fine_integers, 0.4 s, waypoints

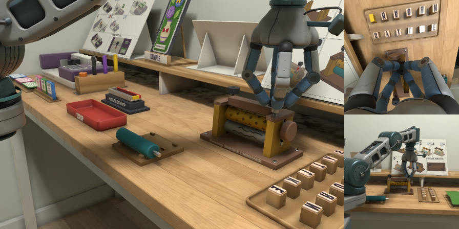R 607 -370 128, 0 0 -100, -55 84 0, 21, tips 0 -20 156, 21 0 156, 0 20 156, -18 0 156. Base. Camera 87 -639 280, 65 69 -32, 73 -69 1
60734,-36999,12820,8933,-30060,31,2065,0,-1957,15565,2113,0,15637,0,2007,15623,-1834,0,15562,0,0,0

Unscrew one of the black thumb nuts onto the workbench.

60699,-36955,13977,8834,-30095,23,597,0,-1351,15358,812,0,15036,0,807,15022,-731,0,14961,9,0,0
